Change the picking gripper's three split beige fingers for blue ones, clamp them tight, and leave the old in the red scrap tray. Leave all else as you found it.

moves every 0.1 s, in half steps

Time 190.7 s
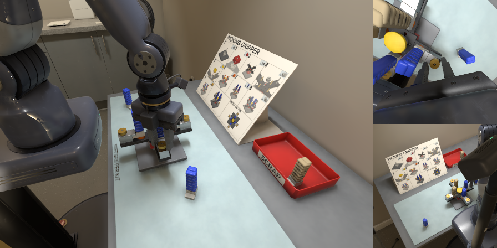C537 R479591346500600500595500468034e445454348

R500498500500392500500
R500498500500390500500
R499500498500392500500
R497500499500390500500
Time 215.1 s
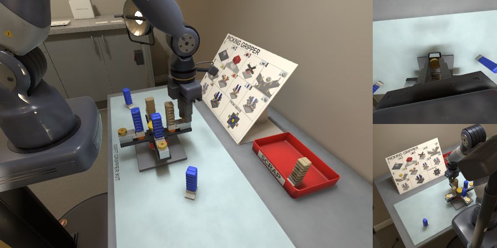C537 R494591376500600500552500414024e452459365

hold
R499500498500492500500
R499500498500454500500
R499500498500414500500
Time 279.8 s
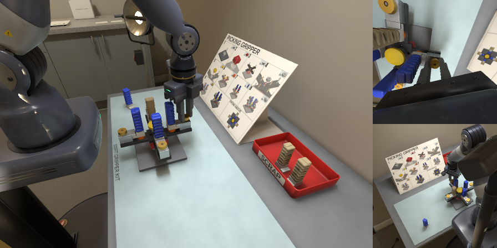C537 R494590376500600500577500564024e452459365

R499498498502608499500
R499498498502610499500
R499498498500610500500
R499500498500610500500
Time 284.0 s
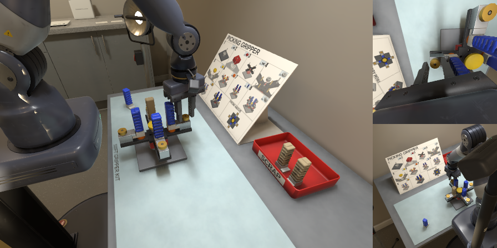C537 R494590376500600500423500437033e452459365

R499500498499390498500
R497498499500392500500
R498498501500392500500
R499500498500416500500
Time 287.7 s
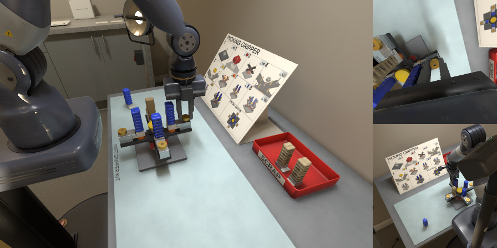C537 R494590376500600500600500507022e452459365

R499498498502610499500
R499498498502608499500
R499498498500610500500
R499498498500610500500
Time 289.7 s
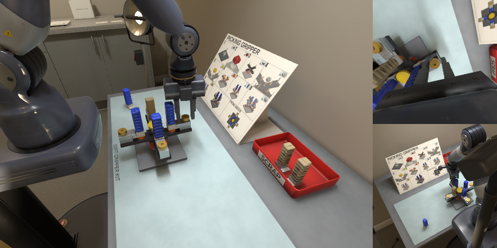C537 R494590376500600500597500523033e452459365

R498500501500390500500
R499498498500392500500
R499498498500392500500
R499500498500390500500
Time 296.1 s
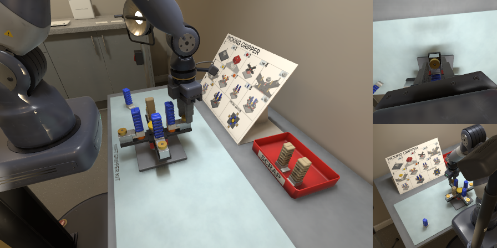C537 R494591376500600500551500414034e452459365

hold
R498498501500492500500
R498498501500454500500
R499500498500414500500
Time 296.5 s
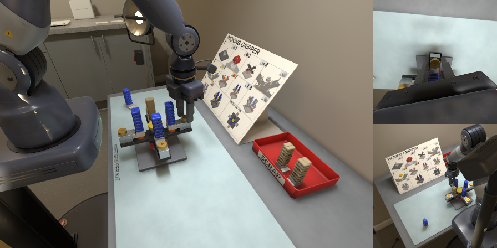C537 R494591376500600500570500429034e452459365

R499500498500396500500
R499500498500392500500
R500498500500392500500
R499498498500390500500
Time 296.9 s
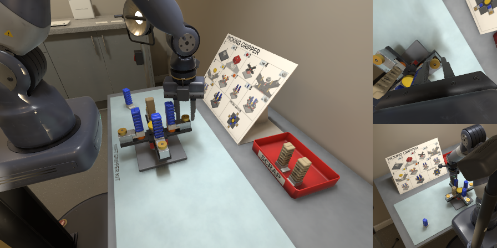C537 R494591376500600500600500502034e452459365

R499498498500390500500
R499500498500392500500
R500500500500390500500
R498500501500392500500
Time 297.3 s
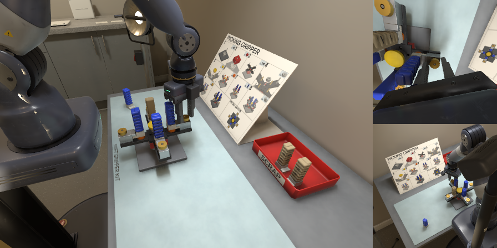C537 R494591376500600500574500567034e452459365

R497498499500390500500
R499498498500392500500
R499500498500390500500
R499500498500392500500
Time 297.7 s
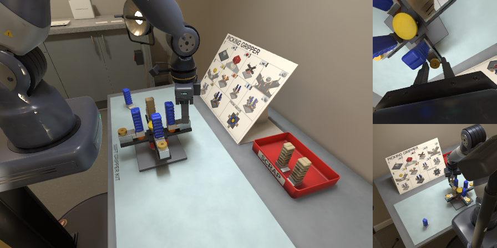C537 R494591376500600500490500599034e452459365

R499500498500392500500
R500498500499392498500
R500498500499390498500
R497498499500390500500
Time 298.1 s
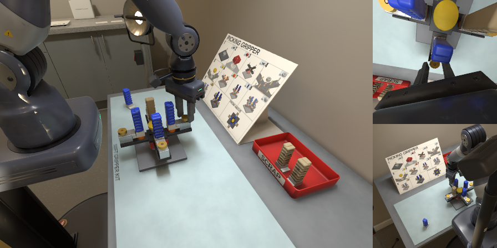C537 R494591376500600500427500568034e452459365

R499500498500392500500
R499500498500390500500
R499500498499392498500
R499498498499392498500
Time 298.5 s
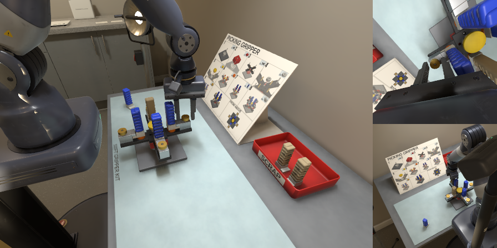C537 R494591376500600500401500483034e452459365

R498498501500390500500
R500500500500392500500
R499500498499392498500
R499498498499392498500
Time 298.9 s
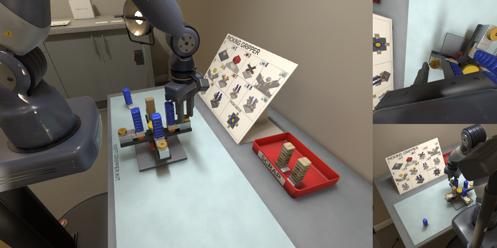C537 R494591376500600500445500416034e452459365

R497498499499390498500
R500500500500398500500
R500500500500436500500
R499500498500476500500
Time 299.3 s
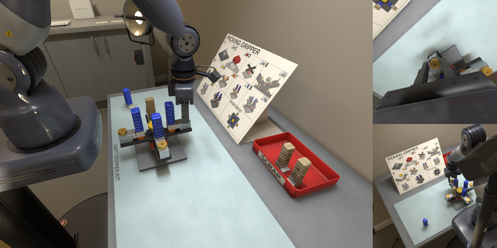C537 R494591376500600500500500400034e452459365

hold
R499498498500500500467
hold
hold
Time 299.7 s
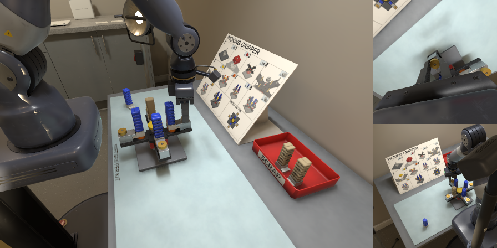C537 R494591376500600500502500400024e452459365

hold
R499500498500508500500
R499500498500546500500
R499500498500588500500
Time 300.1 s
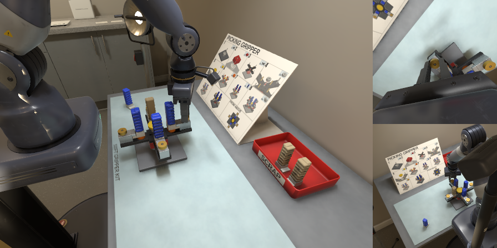C537 R494591376500600500487500401024e452459365

R499500498500606500500
R499500498500608500500
R500500500500610500500
R500500500500608500500
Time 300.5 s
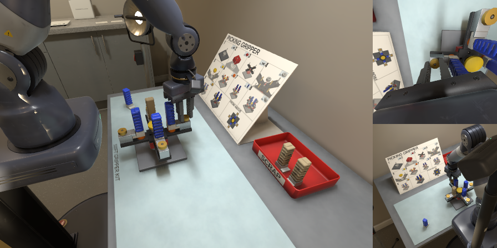C537 R494591376500600500414500449024e452459365

R500500500502610499500
R500500500502610499500
R500500500502610499500
R500500500502610499500
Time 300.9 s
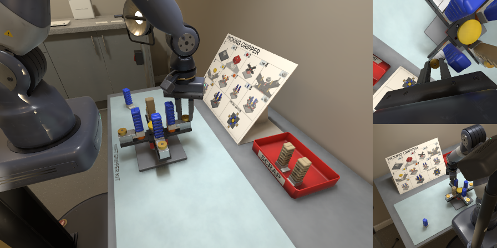C537 R494591376500600500404500528024e452459365

R500500500502610499500
R500500500502610499500
R500500500503610501500
R500500500503608501500
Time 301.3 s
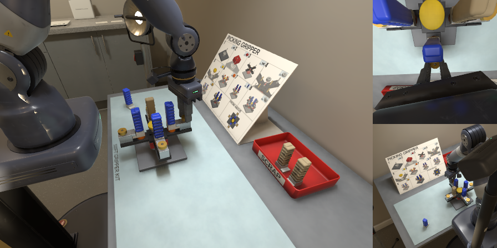C537 R494591376500600500456500590024e452459365

R500500500502610499500
R500500500502608499500
R500500500502608499500
R500500500502610499500
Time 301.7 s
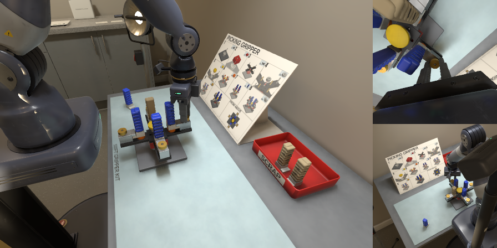C537 R494591376500600499536501593024e452459365

R499500498502610499500
R499500498502608499500
R499500498502608499500
R499500498502604499500
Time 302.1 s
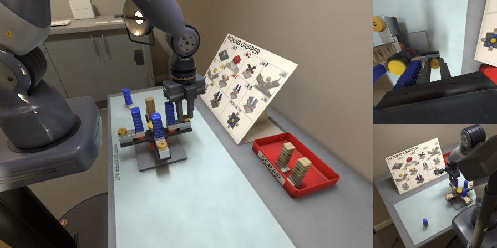C537 R494591376500600499592501538024e453459365

R499500498502580499500
R499500498502552499500
R499500498502540499500
R499500498500538500500
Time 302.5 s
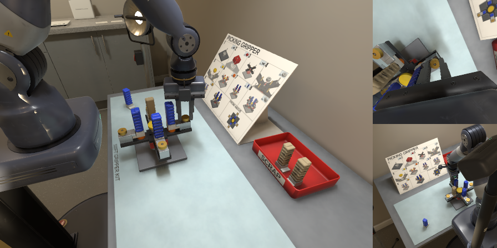C537 R494591376500600500600500499024e453459365

R499500498500538500500
R499500498500536500500
R499500498500528500500
R499500498500494500500
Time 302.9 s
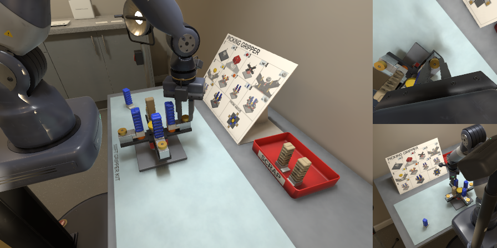C537 R494591376500600500598500479024e453459365

hold
hold
hold
hold
R500500500500500500510
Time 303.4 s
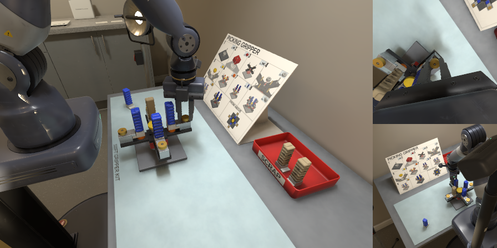C537 R494591376500600500599500485024e453459365

hold
hold
hold
R499494498
R499474498500506500500
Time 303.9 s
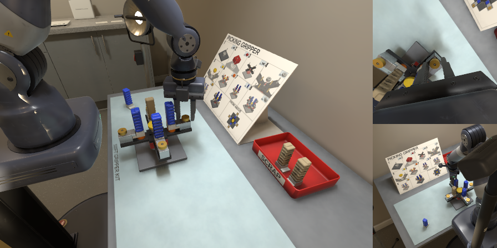C537 R494591376500600500599500485034e452459365

R497450499500514500500
R497424499499522498500
R496412502500526500500
R480426508500526500500
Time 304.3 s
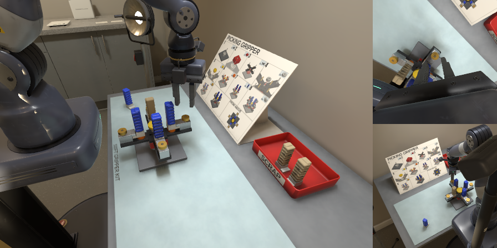C537 R494576376500600500595500470034e441453361

R458452520500526500500
R431478533500528500500
R411496541501530502500
R406502544501530502500
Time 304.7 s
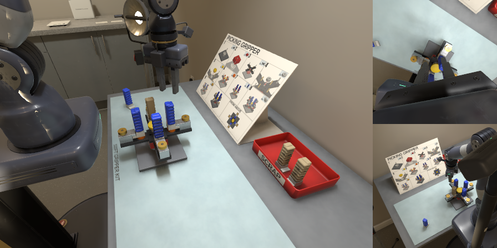C537 R483569382500600500588499453034e428448361

R409502542501528502500
R426502535501522502500
R449502523502516499500
R474502511
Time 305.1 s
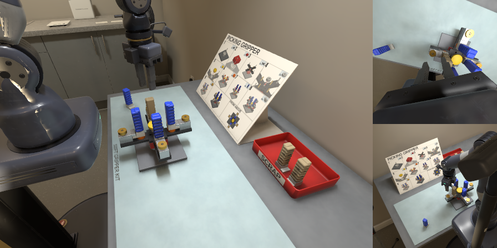C537 R465570391501600500577499437034e419446361

R491500504501502502500
R500500500
hold
hold
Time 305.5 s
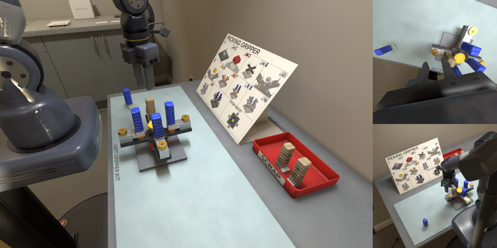C537 R464570391500600500577500436034e419446361

hold
R500528500
R502560499500502500500
R502578499
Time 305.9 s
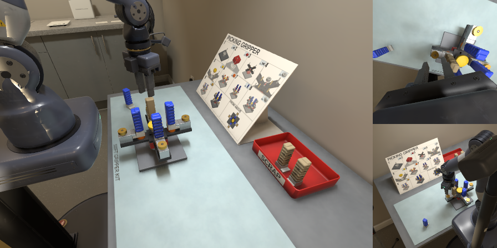C537 R464576391500600500576500435034e424448364

R502578499
R500562500
R499540498
R499518498
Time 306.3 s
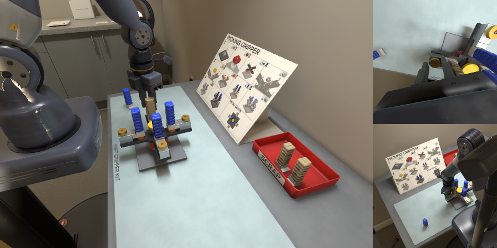C537 R464591391500600500576500435034e437453373

R499506498
hold
hold
R499498498500500500466
hold
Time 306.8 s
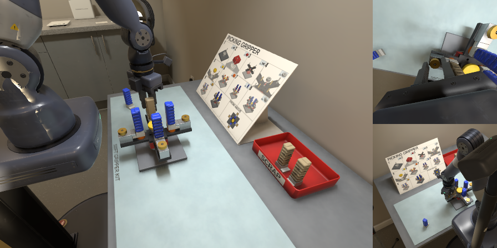C537 R464591391500600500576500435033e438454374

hold
hold
R500500500502492499500
R500500500500454500500
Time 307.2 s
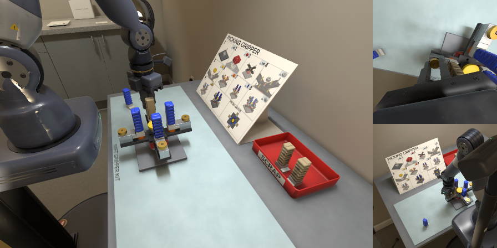C537 R464591391500600500578500437023e437454373

R500500500500414500500
R500500500500394500500
R500500500500392500500
R500500500499390498500
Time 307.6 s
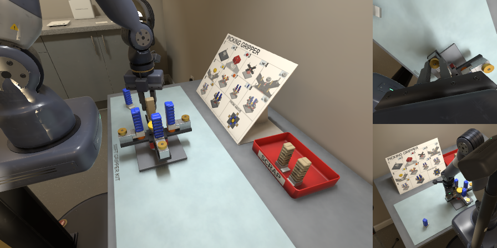C537 R464591391500600500600500504023e438454374

R500500500502390499500
R500500500502392499500
R499500498500390500500
R499500498499390498500
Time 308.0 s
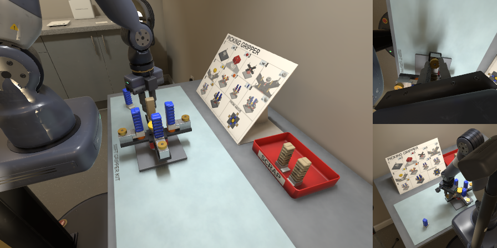C537 R464591392500600500565500576022e438454373

R499500498499390498500
R499500498500392500500
R499500498498392501500
R499500498497392499500
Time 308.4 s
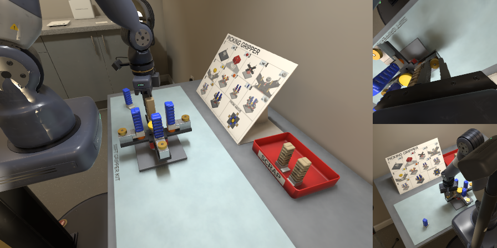C537 R464591392500600500488500599022e437454373

R499498498499392498500
R499498498500390500500
R499500498500390500500
R499500498499392498500
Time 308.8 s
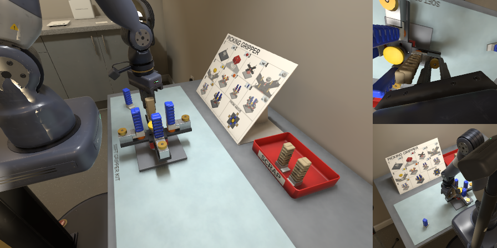C537 R464591392500600501419500559022e438454373

R499498498499392498500
R499498498499390498500
R499498498499392498500
R499498498499392498500
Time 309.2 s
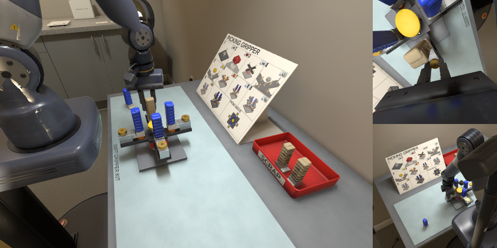C537 R464591392500600501400500491022e437454373

R499500498499390498500
R499500498499390498500
R499498498499392498500
R499498498499392498500
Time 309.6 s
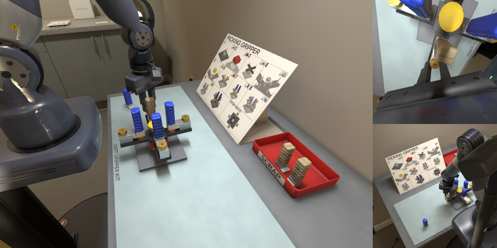C537 R464591392500600500448500415022e437454373

R499498498499392498500
R499498498500392500500
R499500498500398500500
R499500498500436500500
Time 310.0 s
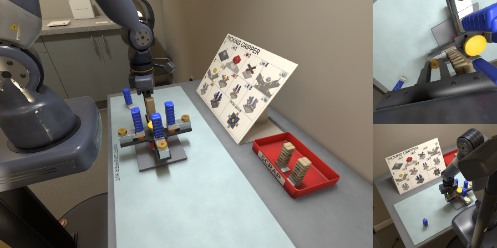C537 R464591392500600500525500403022e437454373

hold
hold
R499500498500500500500
R499500498500500500511
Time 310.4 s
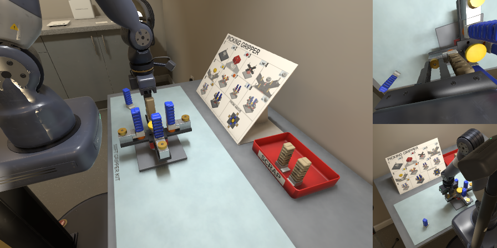C537 R464591392500600500534500406022e437454373

hold
hold
hold
R502498499500508500500
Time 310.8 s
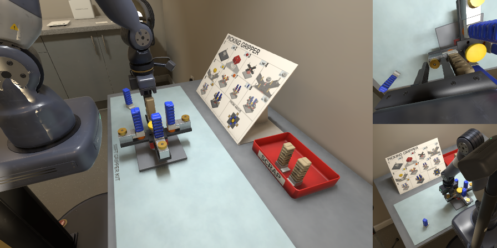C537 R464591391500600500533500406033e437454373

R502498499500546500500
R499498498502586499500
R499500498502604499500
R499500498500608500500
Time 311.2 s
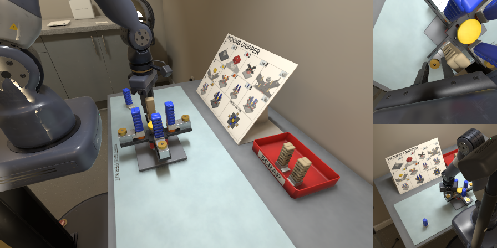C537 R464591391500600500471501404033e437454373

R499500498501610502500
R499498498501608502500
R499498498500608500500
R500500500500610500500
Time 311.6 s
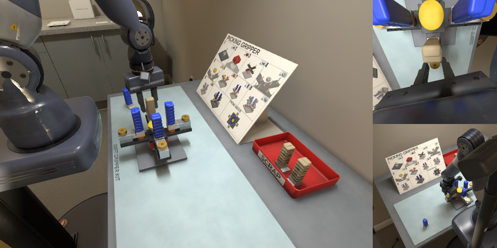C537 R464591391500600500410500456033e437454373

R500500500501610502500
R499500498501610502500
R499500498500610500500
R499500498500610500500
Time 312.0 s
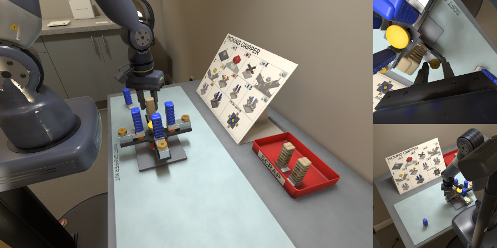C537 R464591391500600500407500537033e437454373

R500498500500610500500
R499498498501608502500
R499500498503610501500
R500500500502608499500
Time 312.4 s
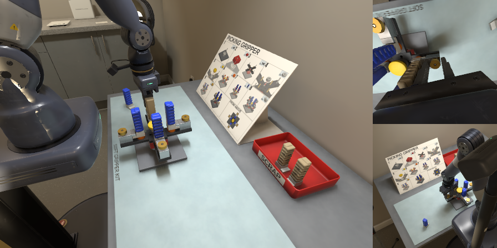C537 R464591391500600500464500593033e437454373

R500500500500608500500
R499498498500608500500
R499498498501608502500
R499500498501608502500
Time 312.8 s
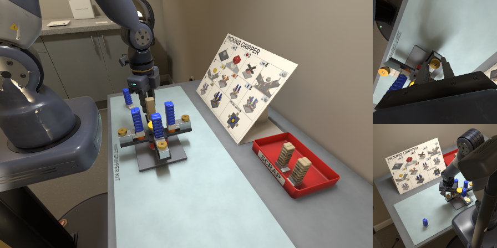C537 R464591391500600500543500590033e437454373

R499500498500608500500
R500500500500608500500
R500498500502608499500
R501498497502610499500
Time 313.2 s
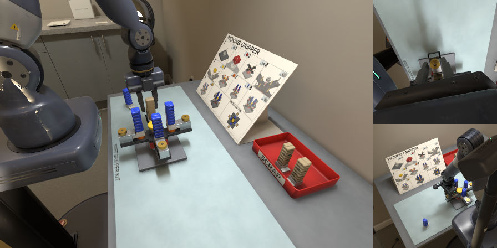C537 R464591392500600500595500530033e437454373

R499500498500610500500
R499500498501608502500
R499500498500608500500
R499498498500602500500
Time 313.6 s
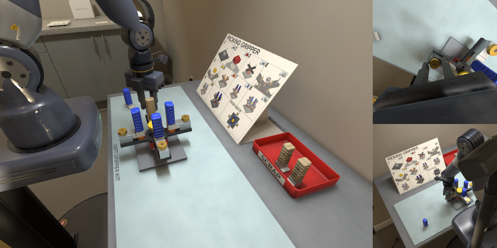C537 R464591391500600500591500459033e437454373

R500500500500564500500
R500500500500522500500
hold
R499498498502500499467
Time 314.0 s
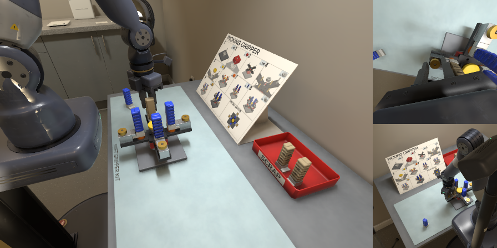C537 R464591392500600500576500435033e437454374

hold
hold
hold
R499500498500492500500
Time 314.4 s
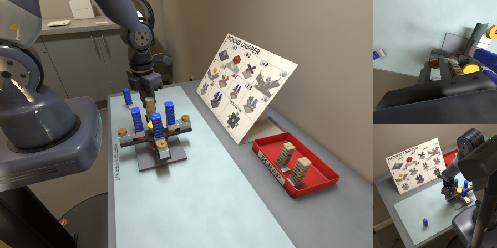C537 R464591392500600501576500435024e437454373

R499500498498454501500
R499500498498412501500
R499500498499394498500
R499500498499392498500
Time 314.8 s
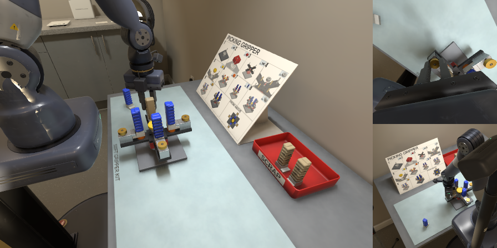C537 R464591391500600500600500494024e437454373

R499500498499390498500
R499500498500392500500
R499500498500392500500
R499500498499390498500
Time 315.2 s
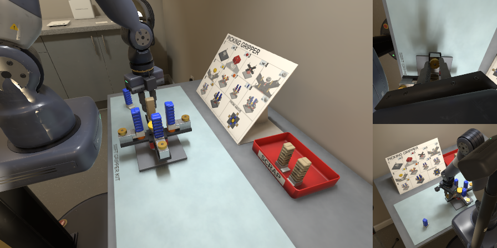C537 R464591391500600500572500569024e437454373

R499500498499392498500
R499500498500392500500
R499500498500392500500
R499500498500390500500
